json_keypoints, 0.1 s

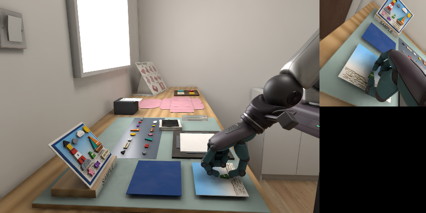R 477 151 842, 3 -1 -100, 96 -27 3, 9, tips 17 29 107, 18 64 108, 7 43 72, -10 41 62, -22 40 56. Base. Camera 703 597 1123, -16 -96 -22, -99 17 -2
{"arm": {"points": [473.3, 152.2, 962.1, 462.8, 155.1, 841.7, 491.0, 147.2, 842.6], "thumb": [17.4, 29.2, 106.9], "index": [17.9, 63.9, 108.4], "middle": [6.6, 43.2, 71.8], "ring": [-10.2, 40.9, 62.1], "little": [-21.9, 40.4, 56.1]}, "base": [0.0, 0.0, 0.000]}

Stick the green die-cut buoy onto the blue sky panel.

{"arm": {"points": [473.3, 152.7, 968.4, 466.5, 154.4, 848.1, 487.2, 148.8, 848.8], "thumb": [17.4, 35.1, 105.9], "index": [17.9, 58.9, 107.4], "middle": [6.6, 43.8, 74.1], "ring": [-10.2, 39.8, 65.7], "little": [-20.8, 39.4, 59.8]}, "base": [-0.2, -0.2, 0.000]}
